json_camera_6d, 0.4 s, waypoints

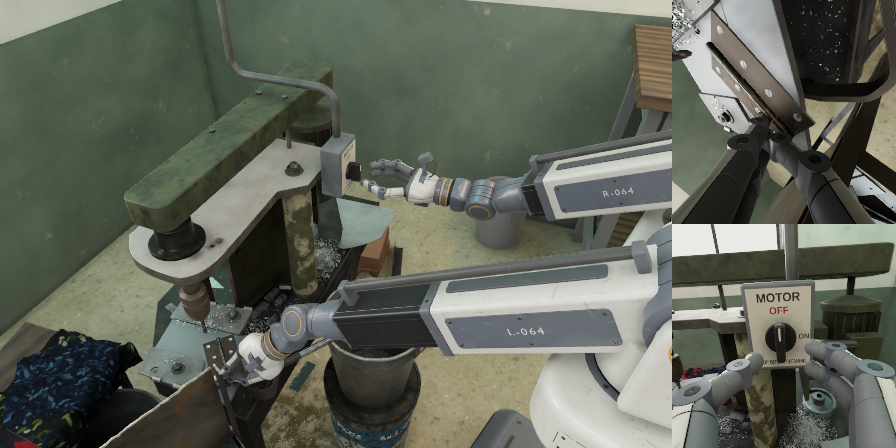R 81 -106 1088, -91 -23 34, 41 -58 70, 39, tips 0 -29 145, 12 28 146, -12 28 146. L -212 314 976, -65 58 50, 66 75 -2, 0, tips 0 -19 141, 12 -22 158, -12 -20 157. Camera 1550, -3 -78 -63
{"right": {"position": [0.081, -0.106, 1.088], "rotation": [-0.034, -0.779, -0.626, 0.408, -0.583, 0.703], "gripper": 0.039, "thumb": [0.000, -0.029, 0.145], "index": [0.012, 0.028, 0.146], "middle": [-0.012, 0.028, 0.146]}, "left": {"position": [-0.212, 0.314, 0.976], "rotation": [0.387, -0.310, 0.868, 0.656, 0.754, -0.023], "gripper": 0.000, "thumb": [0.000, -0.019, 0.141], "index": [0.012, -0.022, 0.158], "middle": [-0.012, -0.020, 0.157]}}

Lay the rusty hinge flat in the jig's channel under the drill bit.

{"right": {"position": [0.081, -0.106, 1.088], "rotation": [-0.034, -0.779, -0.626, 0.408, -0.583, 0.703], "gripper": 0.040, "thumb": [0.000, -0.029, 0.145], "index": [0.012, 0.029, 0.147], "middle": [-0.012, 0.029, 0.147]}, "left": {"position": [-0.190, 0.300, 0.996], "rotation": [0.391, -0.309, 0.867, 0.659, 0.752, -0.029], "gripper": 0.000, "thumb": [0.000, -0.033, 0.130], "index": [0.012, -0.008, 0.155], "middle": [-0.012, -0.015, 0.155]}}
